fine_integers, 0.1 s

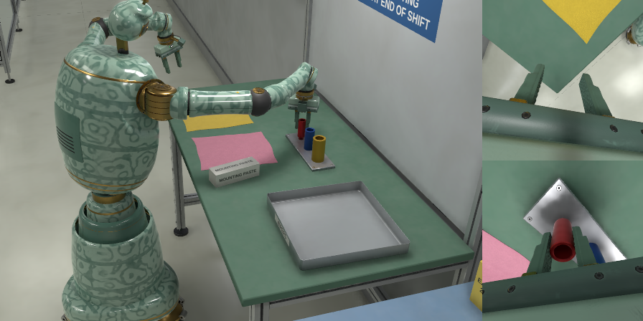R 654 -366 69, -1 0 -100, 56 -83 -1, 29. L 497 243 171, 21 -1 -98, -98 0 -21, 52. Base. Camera -818 -1651 1048, 58 64 -50, 74 -67 0
65412,-36590,6871,-29977,-9133,145,2874,49750,24293,17103,-21122,21148,-2309,5181,0,0,0

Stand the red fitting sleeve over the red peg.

65395,-36503,6145,-29976,-9134,118,2281,49749,24314,17101,-21122,21147,-2313,5181,-5,5,1
